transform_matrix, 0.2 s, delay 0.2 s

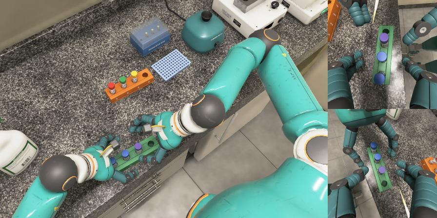R 391 27 97, 38 53 -76, 91 -38 19, 62, tips 0 -40 145, 12 39 146, -12 40 146. L 402 78 51, 5 -59 -81, -99 4 -9, 89, tips 0 54 145, 12 -53 147, -12 -53 147. Camera 160 147 792, 35 -30 -89, -62 -79 2
right matrix: 0.192 0.906 0.378 0.391 0.760 -0.381 0.527 0.027 0.622 0.186 -0.761 0.097; gripper: 0.062; thumb: 0.000 -0.040 0.145; index: 0.012 0.039 0.146; middle: -0.012 0.040 0.146
left matrix: -0.090 -0.995 0.049 0.402 -0.809 0.044 -0.587 0.078 0.581 -0.092 -0.808 0.051; gripper: 0.089; thumb: 0.000 0.054 0.145; index: 0.012 -0.053 0.147; middle: -0.012 -0.053 0.147

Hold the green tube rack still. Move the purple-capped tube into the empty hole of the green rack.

right matrix: 0.191 0.905 0.380 0.383 0.765 -0.380 0.520 -0.004 0.615 0.192 -0.765 0.166
left matrix: -0.090 -0.995 0.048 0.394 -0.809 0.045 -0.586 0.105 0.581 -0.091 -0.809 0.138
